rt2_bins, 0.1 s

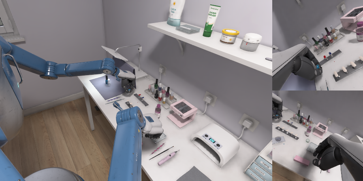R 610 -259 119, 0 18 -98, 100 1 0, 9, tips 22 51 177, 34 81 178, 9 81 178, -14 57 94, -30 56 85. L 783 151 80, 10 0 -99, -99 -1 -10, 0, tips 21 -52 176, 23 -76 178, 9 -64 89, -14 -61 79, -31 -60 72. Camera 262 -666 779, 47 66 -59, 83 -56 3

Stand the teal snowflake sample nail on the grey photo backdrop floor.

0 128 128 128 128 128 128 239 128 128 128 128 128 128 128 128 128 128 128 128 128 128 128 114 129 129 128 128 128 255 128 128 128 128 128 128 128 128 128 128 128 128 128 128 128
